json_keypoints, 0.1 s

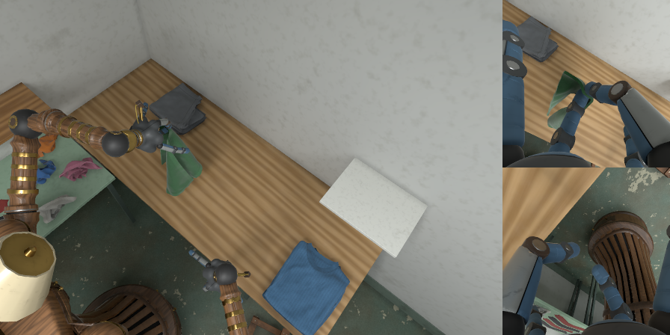R 499 -283 1010, 3 26 -97, -100 1 -2, 34, tips 0 -27 179, 146 0 158, 0 26 178, -142 0 161. L 728 172 1419, 76 15 -63, 65 -26 72, 0, tips 0 11 179, 123 0 175, 0 -6 181, -116 0 177. Base. Camera 303 -539 2520, 41 28 -87, 65 -76 6
{"right": {"points": [495.6, -313.2, 1125.7, 525.6, -282.8, 1010.4, 471.7, -282.3, 1009.1], "thumb": [0.0, -27.1, 178.6], "index": [145.7, 0.1, 157.9], "middle": [0.1, 26.4, 178.4], "ring": [-142.2, 0.0, 160.9]}, "left": {"points": [636.3, 153.8, 1495.0, 734.1, 169.7, 1426.5, 721.2, 174.8, 1412.2], "thumb": [0.0, 10.5, 179.1], "index": [122.6, 0.0, 175.0], "middle": [0.3, -6.5, 181.4], "ring": [-115.7, -0.1, 177.2]}, "base": [0.0, 0.0, 0.000]}

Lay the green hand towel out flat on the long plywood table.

{"right": {"points": [517.8, -308.5, 1125.7, 548.5, -267.0, 1013.9, 492.8, -266.3, 1012.7], "thumb": [0.0, -27.6, 179.0], "index": [146.2, 0.1, 157.3], "middle": [0.1, 27.9, 179.2], "ring": [-146.6, 0.0, 156.9]}, "left": {"points": [635.2, 161.3, 1495.3, 733.9, 170.3, 1426.9, 721.1, 176.4, 1412.4], "thumb": [0.0, -21.2, 155.8], "index": [128.8, 0.0, 170.7], "middle": [-0.5, 40.0, 140.9], "ring": [-115.9, -0.1, 176.6]}, "base": [0.1, 0.0, 0.000]}
